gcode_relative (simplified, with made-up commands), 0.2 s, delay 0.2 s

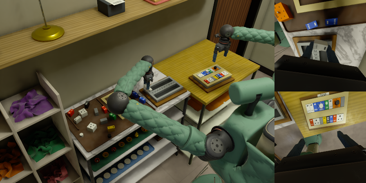R 539 -349 1105, 0 0 -100, 0 -100 0, 110. L 741 157 951, 0 0 -100, 96 -28 0, 44. Base. Camera -345 1020 2130, 61 -44 -67, -58 -81 0

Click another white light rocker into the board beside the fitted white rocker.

T2 G91 G1 X4.4 Y-19.0 Z-6.3 A0.0 B-0.3 C3.6 S33.8
